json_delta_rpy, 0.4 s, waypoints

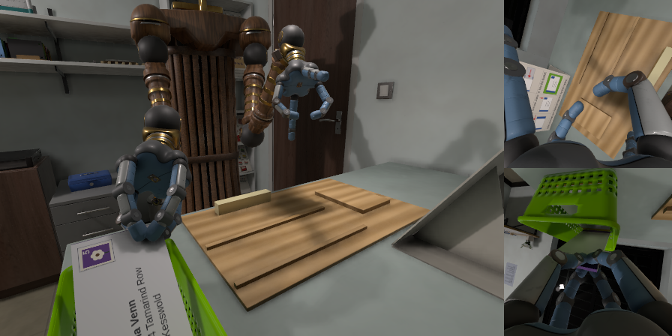R 949 -304 144, 84 -17 -51, 44 76 47, 6, tips 0 -14 177, 11 -3 176, -1 13 177, -12 2 177. L 737 110 284, 55 -15 -82, -26 -97 0, 32, tips 0 26 163, 146 0 158, 0 -26 163, -146 0 157. Base. Camera 1309 -275 330, -90 35 -26, 37 93 -2

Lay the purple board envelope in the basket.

{"right": {"position": {"x": 0.0, "y": -0.1, "z": 0.0}, "grip": 0.07, "thumb": {"thumb_x": 0.0, "thumb_y": -4.4, "thumb_z": -0.1}, "index": {"index_x": 3.9, "index_y": 0.2, "index_z": 0.6}, "middle": {"middle_x": 0.5, "middle_y": 2.5, "middle_z": 0.0}, "ring": {"ring_x": -2.5, "ring_y": -0.3, "ring_z": -0.1}}, "left": {"thumb": {"thumb_x": 0.0, "thumb_y": 0.1, "thumb_z": -0.1}, "index": {"index_x": -0.9, "index_y": 0.0, "index_z": 0.3}, "middle": {"middle_x": -0.1, "middle_y": 0.1, "middle_z": 0.1}, "ring": {"ring_x": 0.5, "ring_y": 0.0, "ring_z": 0.5}}}
